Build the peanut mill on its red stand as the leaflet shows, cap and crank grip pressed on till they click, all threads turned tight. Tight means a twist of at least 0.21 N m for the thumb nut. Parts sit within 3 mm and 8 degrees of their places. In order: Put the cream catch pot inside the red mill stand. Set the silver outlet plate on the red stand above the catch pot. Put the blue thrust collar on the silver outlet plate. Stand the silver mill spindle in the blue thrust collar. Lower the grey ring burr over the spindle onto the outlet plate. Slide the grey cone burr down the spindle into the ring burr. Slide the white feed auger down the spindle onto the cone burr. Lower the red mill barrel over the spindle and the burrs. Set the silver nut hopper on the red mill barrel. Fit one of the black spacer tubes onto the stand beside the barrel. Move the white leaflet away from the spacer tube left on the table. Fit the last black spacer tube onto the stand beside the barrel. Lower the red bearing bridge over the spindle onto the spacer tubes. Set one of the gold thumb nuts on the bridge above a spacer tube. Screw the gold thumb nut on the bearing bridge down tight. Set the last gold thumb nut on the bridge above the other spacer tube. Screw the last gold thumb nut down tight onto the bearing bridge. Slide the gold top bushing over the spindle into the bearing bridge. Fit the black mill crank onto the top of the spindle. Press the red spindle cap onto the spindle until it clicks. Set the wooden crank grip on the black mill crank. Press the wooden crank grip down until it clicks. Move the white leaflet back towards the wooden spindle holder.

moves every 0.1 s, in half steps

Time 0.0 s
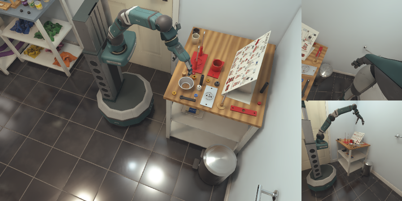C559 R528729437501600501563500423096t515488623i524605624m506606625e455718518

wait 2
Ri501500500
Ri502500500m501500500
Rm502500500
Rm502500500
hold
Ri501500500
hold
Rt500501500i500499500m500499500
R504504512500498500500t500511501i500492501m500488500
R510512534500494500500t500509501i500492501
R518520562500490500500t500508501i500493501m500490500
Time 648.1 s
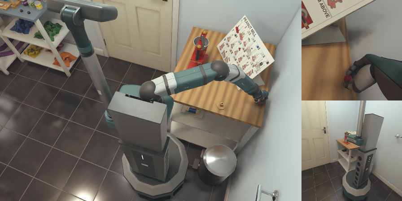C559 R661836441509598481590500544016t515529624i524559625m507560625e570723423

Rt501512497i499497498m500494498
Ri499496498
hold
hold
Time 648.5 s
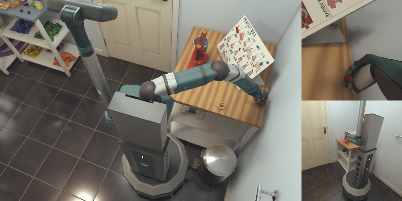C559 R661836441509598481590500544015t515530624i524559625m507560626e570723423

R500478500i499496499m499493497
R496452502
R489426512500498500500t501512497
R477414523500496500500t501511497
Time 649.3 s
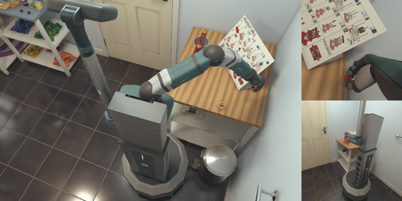C559 R649811453511598482585499552014t516530624i523559625m507560626e560699426

R429452572499484502500
R429454572499484502500
R428456574500484500500
R428458574502484501500
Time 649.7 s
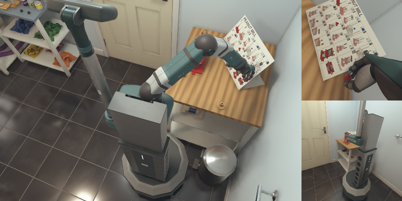C559 R634802468514598484579499562014t516531624i524559625m506559625e551688432

R428456574500484503500
R428456574499482502500
R427456576500482500500
R427456576500482500500
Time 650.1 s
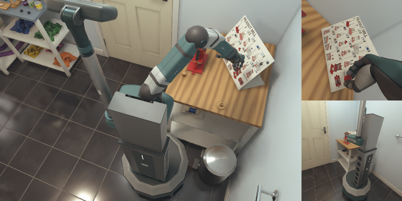C559 R620793482515598485571499571014t516531624i524559625m506559625e541680436

R430456575500482503500
R428456574499482502500
R428456574500482500500
R428456574500482500500
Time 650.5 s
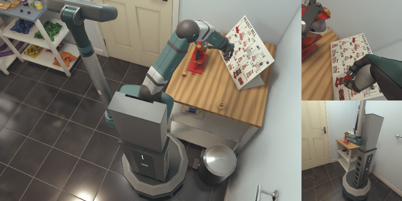C559 R606784497517598487561500580014t516531624i524559625m506559625e531674438

R427456576500482500500
R425458574499480502500
R425458574499480502500
R427456576502482501500
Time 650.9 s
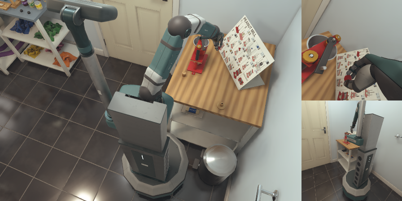C559 R591775512518598489549500587014t516531624i524559625m506559625e522670440

R427456576502482501500
R426454573500480500500t500514495m500491496
R428456571500480500500
R433460567500482500500t499512496i499495498m500492496
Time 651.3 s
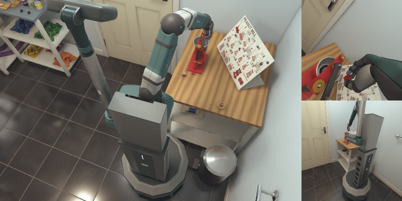C559 R577766526520598492536500593014t515531624i524559625m506559625e515668442

R445468557502486501500t499510497i499496499m500493497
R458478542502490501500i499497499
R475492524
R489504509
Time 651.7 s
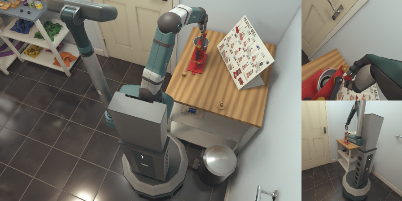C559 R570762533520598494531500595014t515530624i523559625m506559625e512667443

R496508502
R497506500
R500504500
R500502500
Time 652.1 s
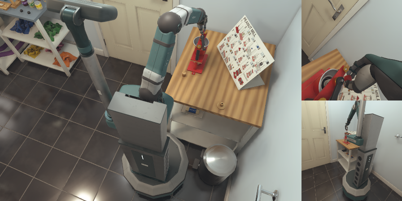C559 R570763533520598494531500595015t515530624i523559625m506559625e512668444

hold
hold
R500516500
R501530498
R501532498
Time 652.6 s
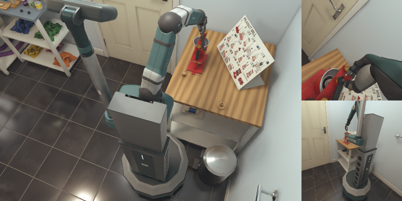C559 R570766533520598494531500595015t515530624i523559625m506559625e513668445

R501524498
R500514500t501512497
Rt501513497i500496499m500492497
Rt501515496i500495498m500491496
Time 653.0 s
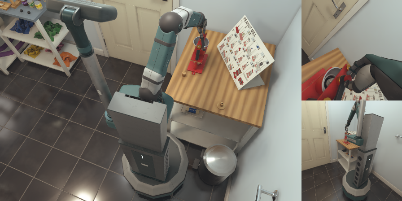C559 R570770533520598494531500595014t515530624i523559625m506559625e514669446

hold
hold
hold
R500498500
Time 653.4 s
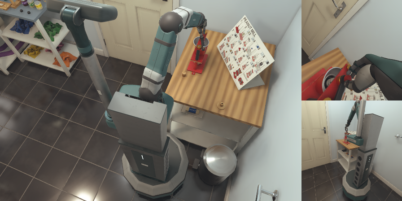C559 R570770533520598494531500595014t515530624i524559624m507559625e514669446

hold
R500498500
hold
hold
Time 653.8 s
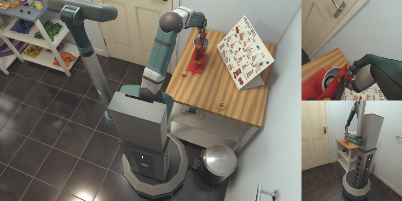C559 R570769533520598494531500595014t515530624i524559624m507559625e514669446

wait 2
Rt503525491i498491497m498486493
Rt505537483i497484494m498480489
R500506500t505538482i497484493m498479488
R500512500t504534484i497485494
